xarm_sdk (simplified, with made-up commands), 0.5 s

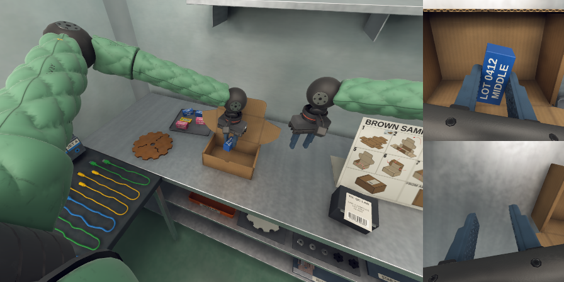R 683 -126 205, 0 0 -100, -38 93 0, 40. L 697 133 126, 0 0 -100, 27 96 0, 30. Base. Camera 143 27 660, 69 24 -69, 33 -95 0
right.set_servo_cartesian([683.3, -125.6, 204.8, -180.0, 0.0, -157.9])
right.set_gripper_position(307)
left.set_servo_cartesian([697.3, 132.7, 125.9, 179.8, 0.1, 164.2])
left.set_gripper_position(233)
base.move(0.0, 0.0, 0.0)

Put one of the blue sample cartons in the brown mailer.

right.set_servo_cartesian([683.6, -127.3, 204.4, -180.1, 0.0, -157.9])
left.set_servo_cartesian([699.3, 47.7, 124.4, 180.1, 0.1, 176.8])
left.set_gripper_position(214)
